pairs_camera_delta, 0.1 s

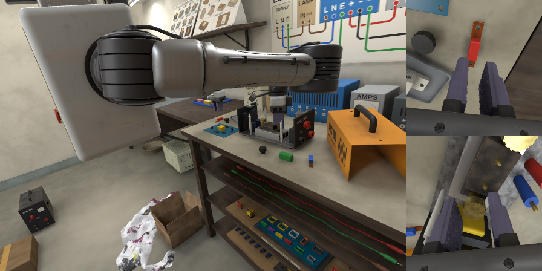R 299 -61 854, 16 92 37, 33 -40 86, 32. L 85 -152 1216, 16 92 37, -59 -21 78, 17. Base. Camera 395, -16 -92 -37

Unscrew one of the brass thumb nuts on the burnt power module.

R: position x=+0 y=+0 z=+0 rotation rx=+4.8 ry=+26.2 rz=+10.3 | L: position x=+0 y=+0 z=+0 | base forward=+0 left=+0 turn_left=+0.0
